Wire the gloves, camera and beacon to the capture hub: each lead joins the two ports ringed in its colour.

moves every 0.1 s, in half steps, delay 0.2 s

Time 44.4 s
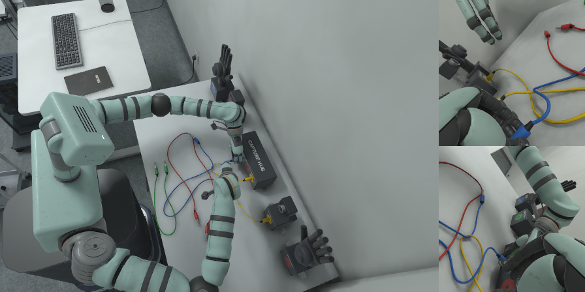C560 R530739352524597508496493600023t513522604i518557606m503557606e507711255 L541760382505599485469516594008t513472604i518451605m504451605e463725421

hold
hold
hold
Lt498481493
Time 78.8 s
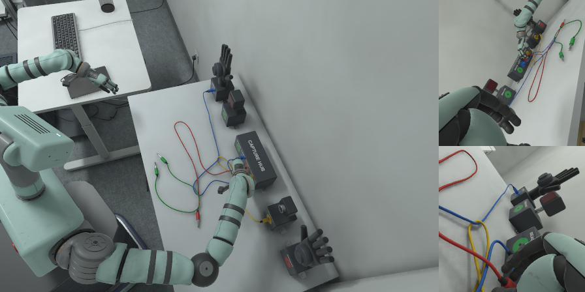C560 R542761369518596523496478597019t514523604i519555605m503555605e508719270 L408739448538592503412535530024t513479604i518443605m503442606e306713423

hold
Rt499502500i500497500m500498500
Rt499504500i500495500m500495500
Ri500495500
Rt500503500i500495500m500501500
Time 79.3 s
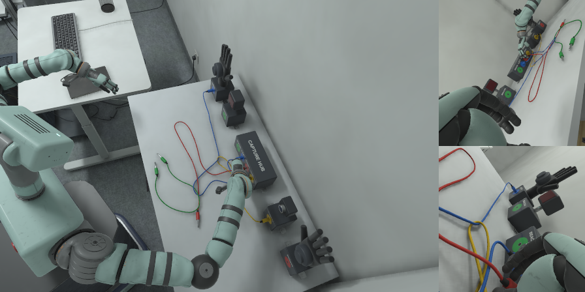C560 R542761369518596522497478597017t513524604i518554605m503555605e508719270 L408740448538592503412535530024t513479604i518443605m503442606e306713423

R500498496t500503501i500495500
Rt500503501i500495500
R501498497t500504500i500494500
R504498500t500506500i500494500
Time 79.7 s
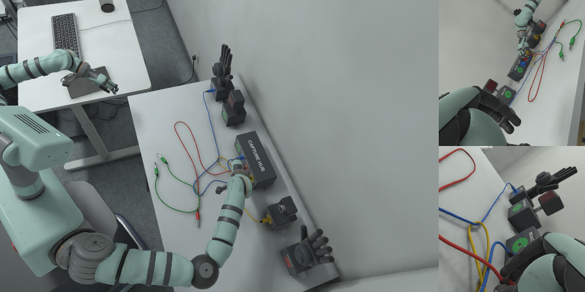C560 R542761369518596522497478597011t513528605i518548606m503555605e508719269 L408740448538592503412535530024t513479604i518443605m503442606e306713423

R510496501t500506500i500499500
R515496503t501509497i499492497m500496499
R518498503t502523489i498482492m500491497
R524498505t504536479i497474486m500487495
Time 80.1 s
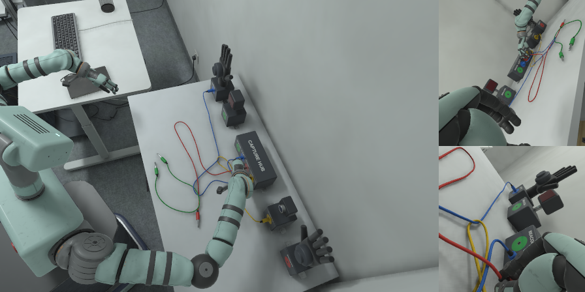C560 R543761370518596522496478597007t514530606i518545606m503555605e508720271 L407739448538592503412535530024t513479604i518443605m503442606e306713423

R525498504t505540475i496472483m501486494
R519498500
Rt504539476i496473484
hold
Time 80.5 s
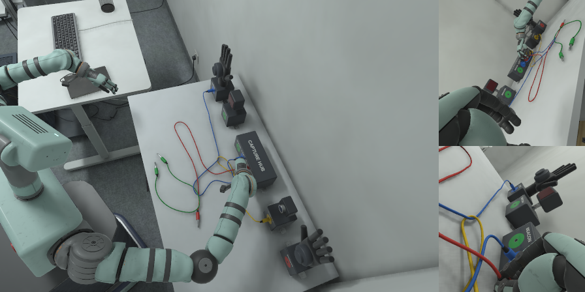C560 R546761371518596522496478597003t515531605i519543606m504552604e508721274 L407740448538592503412536530024t513479604i518443605m503442606e306713423

hold
R507496496t503536479i496476486m499489495
R503496494t500519491i498491495m499495498
R499496494t498498498i500509500m499502500
R496496493t498490500i501514500m500504501
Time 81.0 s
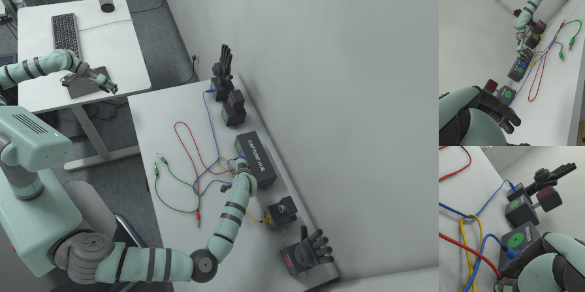C560 R546761371518596522496478597003t515531605i519543606m504552605e508721273 L407740448538592503412535530024t513479604i518443605m503442606e306713423

R493490492t498489500i500514499m500504500
R490482492t499490500i499510499m500503500
R485472490t500496500i499503500m500501500
R478464487500502500500t500500501i499499500
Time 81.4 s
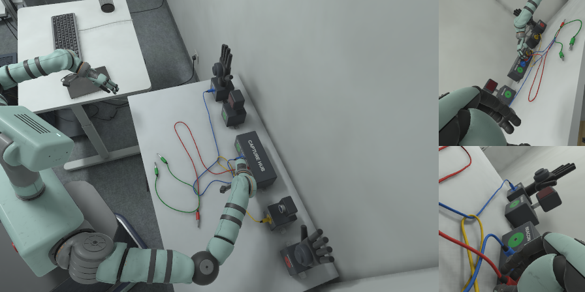C560 R545760370518596522497478597021t513523604i519557605m503557605e508719271 L408740448538592503411535530024t513479604i518443605m503442606e306713423

R474464480498510501500t500501500m500499500
R468468470499520503500t500501500i500499500
R459476459497534506500
R453486449494546510500
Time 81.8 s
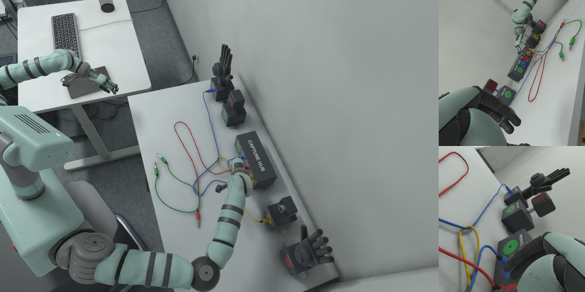C560 R541753367519596521502479598023t513521605i518557605m503557605e508713264 L408740448538592503412535530024t513479604i518443605m503442606e306713423

R451490445495554512500
R450492443495558512500
R450494443495560512500
R450496443495560512500
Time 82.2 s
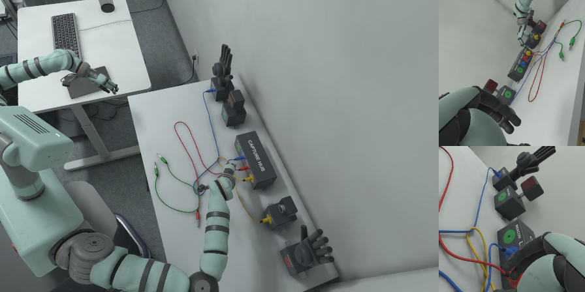C560 R530750355519598511538483591023t513521604i518557605m503557605e506706255 L408739448538592503412535530024t513479604i518443605m503442606e306713423

R451502441496560514500
R451508441499560514500
R450510439501560513500
R450512439500560512500
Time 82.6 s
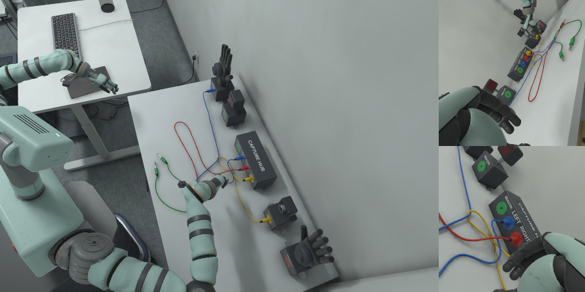C560 R519751342513599502576489564023t513521604i518557605m503557605e505703251 L408740448538592503412535530024t513479604i518443605m503442606e306713423

R452512442500558512500
R458512448500552512500
R467510459499540510500
R477506472500526507500
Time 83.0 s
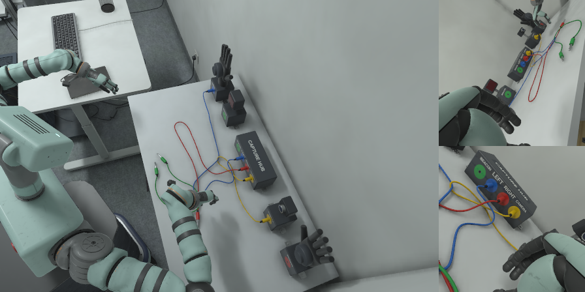C560 R508754329505600500597496525023t513521604i518557605m503557605e505701252 L408739448538592503412535530024t513479604i518443605m503442606e306713423

R489502486499514505500
hold
R499498498
hold
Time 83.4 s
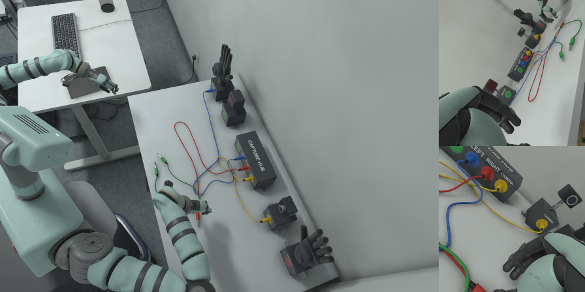C560 R504755325500600500600500508023t513521604i518557605m503557605e505700253 L408739448538592503412535530024t513479604i518443605m503442606e306713423

hold
hold
R499510498
R499524498
R498538497502500499500
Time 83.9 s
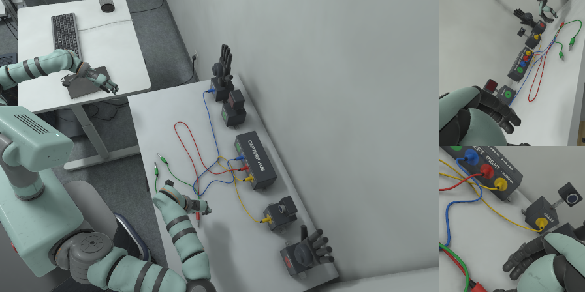C560 R504756325500600499600500508023t513521604i518557605m503557605e506701253 L408739448538592503412535530024t513479604i518443605m503442606e306713423

R498546497
R499540498
R499530498
R498518497
